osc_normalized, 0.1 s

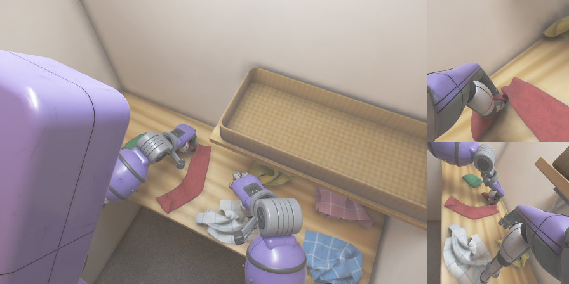R 380 -131 963, 0 0 -100, 65 76 0, 96, tips 15 -12 123, 21 106 124, 4 107 125, -13 107 122. L 528 122 820, 9 -1 -100, -99 7 -9, 0, tips 16 -40 122, 17 -55 123, 6 -44 64, -10 -41 57. Base. Camera 132 -212 1748, 42 26 -87, 44 -90 -5

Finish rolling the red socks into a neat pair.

[0.000, 0.000, 0.000, 0.000, 0.000, 0.000, -1.00, 0.000, 0.000, 0.000, 0.000, 0.000, 0.000, 0.000, 0.000, 0.000, 0.000, 0.000, 0.000, 0.000, 0.000, 0.000, 0.000, 0.000, 0.000, 1.00, -0.001, -0.013, -0.006, -0.001, 0.009, -0.007, 0.000, 0.000, 0.000, 0.000, -0.007, -0.007, 0.000, 0.000, 0.000]
